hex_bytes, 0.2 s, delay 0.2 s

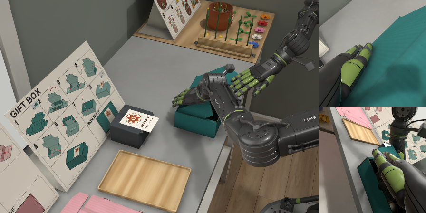R 344 828 1028, -20 98 -8, -88 -21 -42, 30, tips 56 104 74, 27 143 97, 4 153 102, -17 145 98, -40 124 84. L 159 882 1010, 26 96 9, 70 -12 -70, 30, tips 54 -104 74, 27 -144 96, 4 -153 102, -18 -145 97, -40 -123 85. Base. Camera 948, 1 65 76, 100 -1 0

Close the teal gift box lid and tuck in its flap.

800800800800800800AF4800800800800800800800800800800800800800800800800800800800800800B34800800800800800800800800800800800800800800800800800800
